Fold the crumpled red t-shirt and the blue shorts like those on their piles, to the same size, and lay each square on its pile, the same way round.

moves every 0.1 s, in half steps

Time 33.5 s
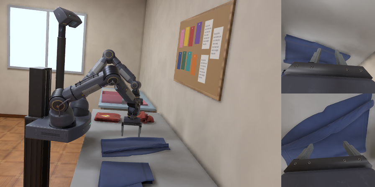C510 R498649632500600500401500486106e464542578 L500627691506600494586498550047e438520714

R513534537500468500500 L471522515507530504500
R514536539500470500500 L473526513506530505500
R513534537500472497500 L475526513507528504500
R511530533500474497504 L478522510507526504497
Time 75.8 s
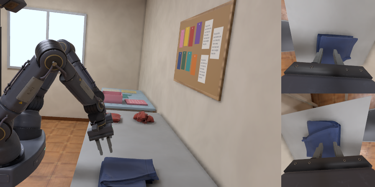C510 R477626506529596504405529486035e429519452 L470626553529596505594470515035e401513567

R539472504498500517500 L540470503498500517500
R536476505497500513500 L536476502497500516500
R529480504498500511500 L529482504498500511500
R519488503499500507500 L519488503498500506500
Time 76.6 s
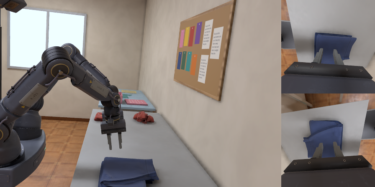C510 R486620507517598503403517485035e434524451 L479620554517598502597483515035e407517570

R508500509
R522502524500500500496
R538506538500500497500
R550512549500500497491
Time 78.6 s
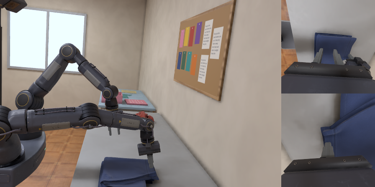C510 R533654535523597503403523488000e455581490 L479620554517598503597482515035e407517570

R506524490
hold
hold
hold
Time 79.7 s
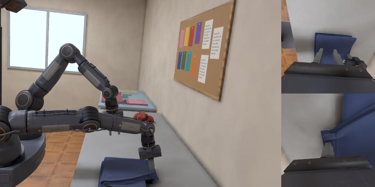C510 R534658532524597503404524489000e456582489 L479620554517598502597482515035e407517570

R498504477
R498504477
R500504479
R500504479
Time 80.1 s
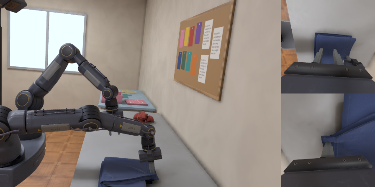C510 R534659528524597503404524489000e457580485 L479620554517598503597482515035e407517570

R500506479
R500506479
R500504479
R499502486
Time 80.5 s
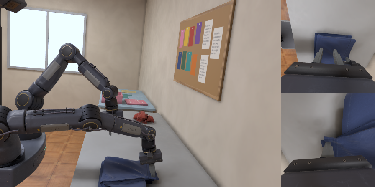C510 R535660524524597503404524489000e458579481 L479620554517598503597482515035e407517570

hold
R497502497
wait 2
R497502497
R497506497
R498508496
R497510495
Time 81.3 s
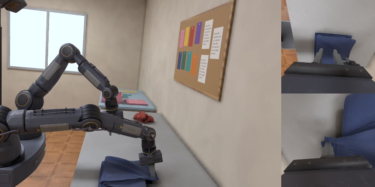C510 R535660524524597503404524489000e458579481 L479620554517598503597482515035e407517570

R497498497
hold
hold
hold
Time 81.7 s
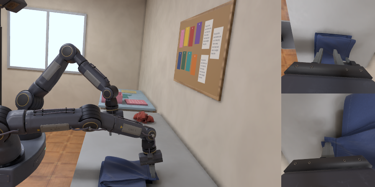C510 R535660523523597503404524489000e458578481 L479620554517598503597482515035e407517570

hold
hold
R498486496
R498472493
R498456490
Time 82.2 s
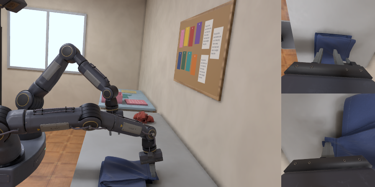C510 R535658523523597503404524489000e458577480 L479620554517598503597482515035e407517570

R496448489500502500510
R491444486500506503508
R480442483500510506510
R469444481502510507500
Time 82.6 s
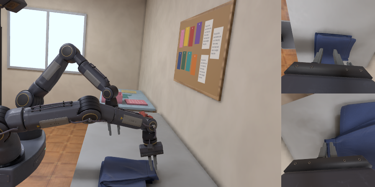C510 R534647520522598502403522492008e458568477 L479620554517598503597482515035e407517570

R459444480502510507506
R448450481502510507500
R439452479502510507506
R435458478500510506500
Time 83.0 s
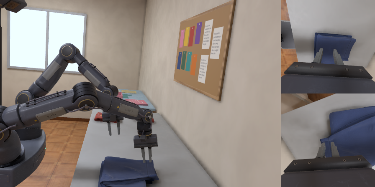C510 R523636516517598502402517500019e454552469 L479620554517598503597482515035e407517570

R436466482500508506500
R445476487500506506500
R457482489502506504500
R472490492500504503500
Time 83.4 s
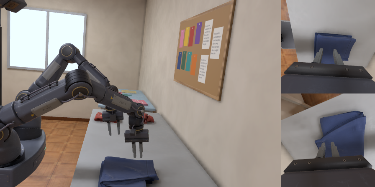C510 R512631513515599502401514505019e449542464 L479620554517598503597482515035e407517570

hold
hold
hold
hold
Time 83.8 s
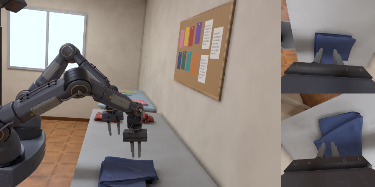C510 R511630513514599502401514506019e449541463 L479620554517598503597482515035e407517570

hold
R499500502
hold
R499498502
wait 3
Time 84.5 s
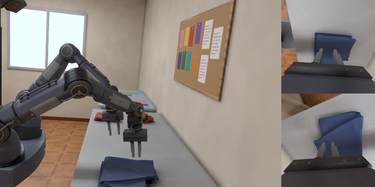C510 R511630513514599502401514506019e449541464 L479620554517598503597482515035e407517570

B501502500
B502507500
B503512501
B504517501
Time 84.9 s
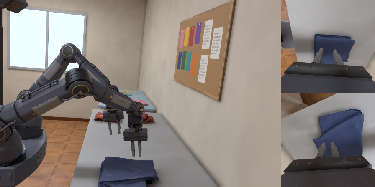C510 R512630517514599502401514506019e449541466 L479620558517598503597482515035e407517573

B506521501
B508527501
B509531502
B510536502
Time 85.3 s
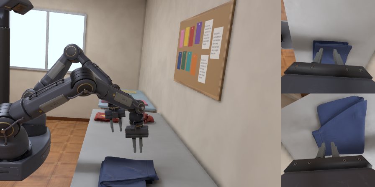C510 R513630529514599502401514505019e451541478 L480620570517598503597482515035e408517584

B511540502
B512544502
B514548503
B515551503
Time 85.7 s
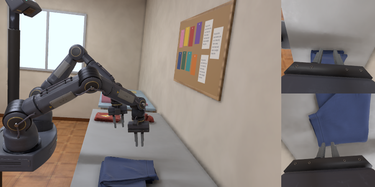C510 R514630550514599502401514504019e453541497 L482620591517598503597482516035e409517603

B516555503
B516560503
B517561503
B518563503
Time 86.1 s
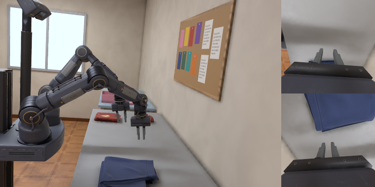C510 R516630577514599502401514504019e455541523 L483620618517598503597482517035e411517629

B519567503
B519569504
B520571504
B520572504
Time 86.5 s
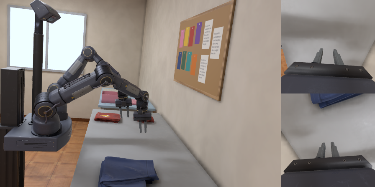C510 R519630609514599502401514503019e458541554 L485620649517598503597482518035e412517659

B521574503
B521574504
B521575504
B520574504
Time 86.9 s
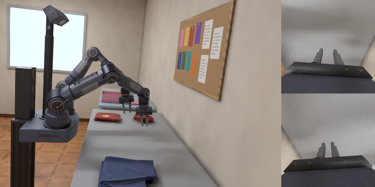C510 R521630644514599502401514501019e460541587 L487620683517598503597482519035e414517692

B521574504
B521572504
B521574504
B520573503
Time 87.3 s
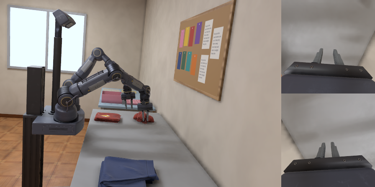C510 R522631678514599502401514500019e462541621 L488620717517598503596482520035e415517725

B519571503
B519568504
B519567504
B518563503
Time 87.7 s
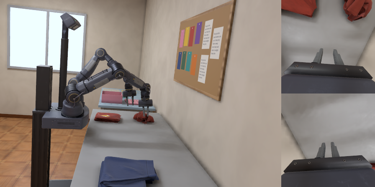C510 R523630709514599502401514499019e464541652 L488620748517598503596482521035e415517756

B517561503
B516559503
B515554503
B515552503
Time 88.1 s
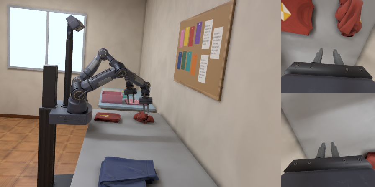C510 R523630736514599503401514498019e465541679 L488620774517598504596482522035e415517782

B514548503
B513545502
B511540502
B510536502
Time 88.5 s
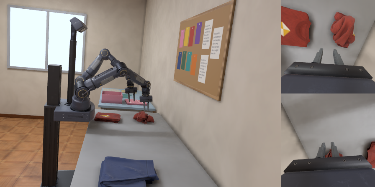C510 R524630756514599503401514498019e466541699 L489620794517598504596482523035e415517802

B509531502
B508527501
B506522501
B505517501
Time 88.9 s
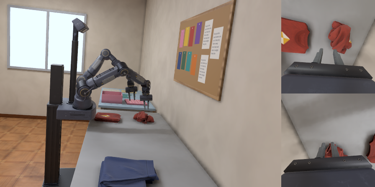C510 R524630768514599503401514497019e466541712 L489620806517598504596482523035e415517815

B503512501
B502507500
hold
hold
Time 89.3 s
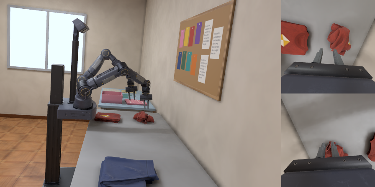C510 R524630770514599503401514497019e466541716 L489620808517598504596482523035e415517818

hold
hold
hold
R499502502502500501503 L499500507498494499500
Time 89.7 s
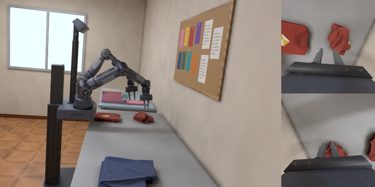C510 R524630770514599503401514497019e466541716 L489620808517598504596482523035e415517818

R499506504503498503506 L501502514497488500500
R499510507505498504500 L504504522496482502500
R499512510506498502507 L506506526493476502503
R499514513507496504500 L508508531493472502500
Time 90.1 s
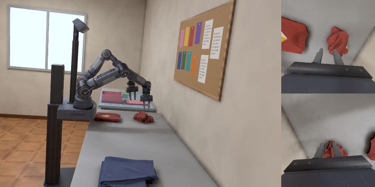C510 R524633772511599507401511496029e468544715 L490622813516599502591484538036e416518820

R498516514507496504503 L508510533493470502500
R499518513509496505500 L507514532493470502500
R499518513509496505504 L507516532492470501500
R498518511508496507500 L506518529493468499500
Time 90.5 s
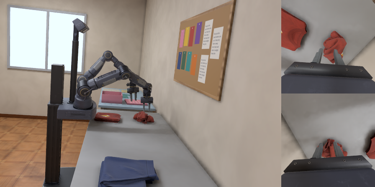C510 R525637775507599513400508494036e470548715 L492625820514599500581488558038e419521822

R497518513506496505504 L508518528493468502500
R498518511507498504500 L506520526493470502500
R498520511509498505504 L505522525492470501500
R498520511509496505500 L503524524492468501500
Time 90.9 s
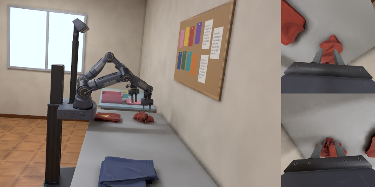C510 R525641778503598518400504492044e472552715 L494630826513599498565493575038e422524824

R498520511509496505503 L506522521494468500500
R496518510507496504500 L504524520494470500500
R496520510507496504504 L503526515493470502500
R495520512509496505500 L503526515492468501500
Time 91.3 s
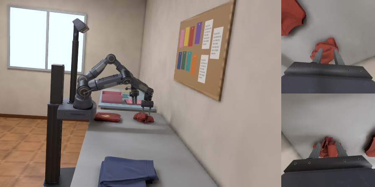C510 R524646780499597524401501489051e474557714 L495635830513599496546498589038e425528825

R496520510509498505500 L504526514493470499500
R496522507507498504500 L503528515495468496500
R496520510507500501504 L502532513500468494500
R496522510507500501500 L501536511501468493500
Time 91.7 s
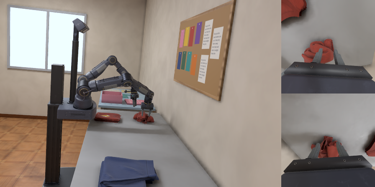C510 R524651783496596529401500488055e476562713 L496642833516599497525499597038e428531826

R496522510507500501500 L504538511499470492500
R496522507507500501500 L502540513498470493500
R496522507507500501504 L502544510500468494500
R498520509507500501500 L502542507500472494500
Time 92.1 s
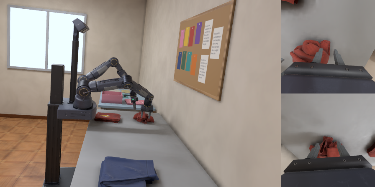C510 R524656784495594534401499488059e477566713 L497651835521598500502499600038e432534824

R499518507506500500500 L500538506500474494500
R498516506506500500500 L498530506500478494500
R497512503 L499522502500484497500
hold
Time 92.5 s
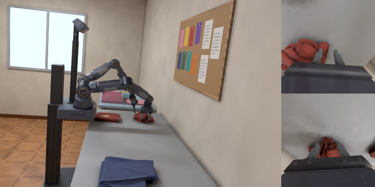C510 R524659786495593537401500488059e478569712 L497657836524597503488500599038e436538823

L500502500
L499498502501500498500
hold
L498498499
R497500500 L498500499
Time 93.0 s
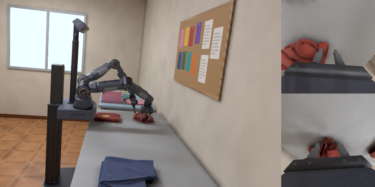C510 R524659786495593537401500488059e478569713 L497657836524597503488500599038e436538822

R496510502 L501510498496500499500
R496520505 L506520500491500498500
R496524505 L507526501490500499500
R495524506 L508526499490500499500
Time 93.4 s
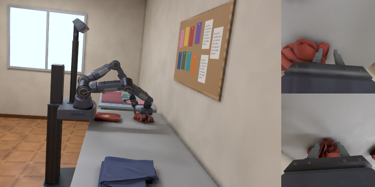C510 R523663787495593537401500488059e478572714 L498661837525597499488504599038e437542826

R495524506 L507526498490500499500
R495522506 L507524498491500498500
R497514503 L504514501
L500504500498500499500
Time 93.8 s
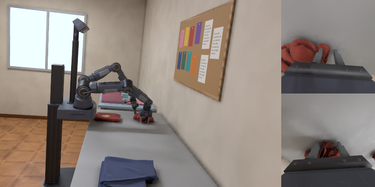C510 R523668788495593537401500488059e479575715 L500666837525597493488510599038e438547831

hold
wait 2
R498500499 L498500499
R499502502 L498502499
R499504502 L501502498
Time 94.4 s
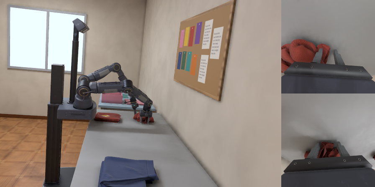C510 R523668788495593537401500488059e479575715 L500667836525596493488510599038e438547832

R499502502 L501502498
R497502500 L498502499
R497504500501500498495 L498502499500500500496
R497504500 L500504500
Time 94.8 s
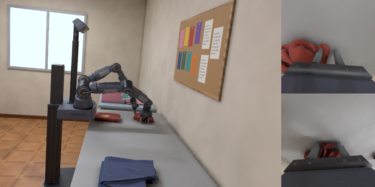C510 R523669788496593537401500488059e479576716 L500667836525596493488510599038e438548832

R499504502 L501504498
R497504503
R497504503500500500493 L498502499500500500496
L500504500
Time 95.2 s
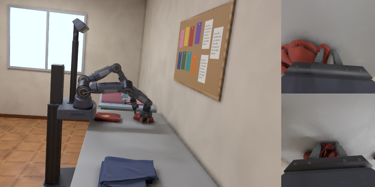C510 R523669788495593537401500488048e479577716 L501668836525596493488510599030e439549832

R499504502500500500492 L500506500500500500496
hold
R497502500500500500493 L498504499500500500495
hold
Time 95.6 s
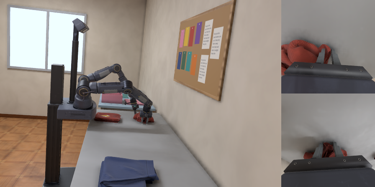C510 R523669789496593537401500488034e479577716 L501669836525596493488511599021e439550832

hold
R496504502 L497502500
hold
L497504500
R497502500
hold
hold
R497504500
hold
hold
hold
R497502500
hold
hold
R496504502
hold
hold
R497502500
hold
R497504500
hold
hold
hold
hold
R497502500
hold
hold
R497504500
hold
hold
hold
hold
R497502500
hold
hold
R497504500
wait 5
R497502500
hold
hold
R497504500
hold
hold
hold
R497502500500500500493 L497504500500500500496
hold
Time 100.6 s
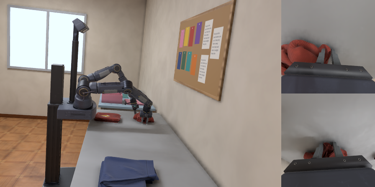C510 R523669789496593537401500488034e479577716 L501669836526596492488511599021e439550832

R497504500
L497504500
R497504500500500500493 L497504500502500501495
hold
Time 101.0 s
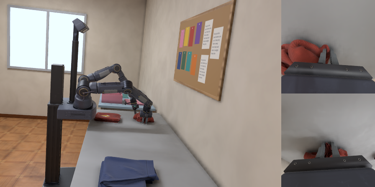C510 R523669789496593537401500488020e479577716 L501669836525596492488511599013e439550832

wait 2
R496502499
hold
R496504502
hold
R494504500500500500493 L497504500501500498494
L497504500501500498494
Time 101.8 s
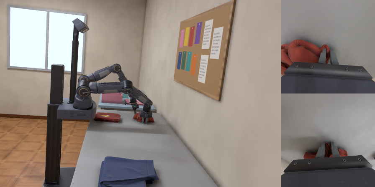C510 R523669789496593537401500488020e479577716 L501669836526596493488511599013e439550832

L496504502502500501494
hold
hold
hold
R500502500 L497504500
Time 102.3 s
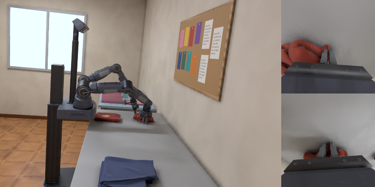C510 R523669789496593537401500488014e479576716 L501669836526596493488511599005e439550832

hold
R499504502
hold
R497502500
hold
hold
R497504500
hold
hold
hold
R497502500
hold
R497504500
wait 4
R497502500
hold
R497504500
hold
hold
hold
R497502500
hold
R497504500
hold
hold
hold
R497502500
hold
R497504500
hold
hold
hold
R497502500
hold
R497504500
hold
hold
hold
R497502500
hold
R497504500500500500493
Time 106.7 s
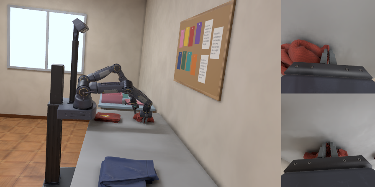C510 R523669789496593537401500488014e479577716 L501669836525596493488511599005e439550832

R497504500500500500493
R497504500500500500493
R497502500500500500494
hold
R497504500
hold
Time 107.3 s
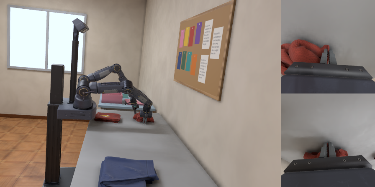C510 R523669789496593537401500488005e479577716 L501669836525596493488511599005e439550832

R497504500500500500490
hold
hold
R497502500
hold
hold
R497504500
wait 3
R497502500
hold
hold
R501488496501500498500 L499494504501506498500
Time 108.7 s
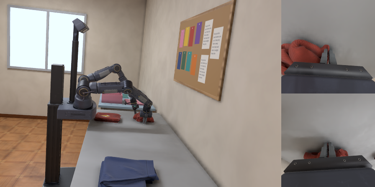C510 R523669789496593537401500488004e479577717 L501669836525596493488511599005e439550832

R505470491501500496500 L501482508501512498500
R510448485501500493500 L502470513503518497500
R513434482502500491500 L505460512505524497500
R516426479502500491500 L507454514505528497500
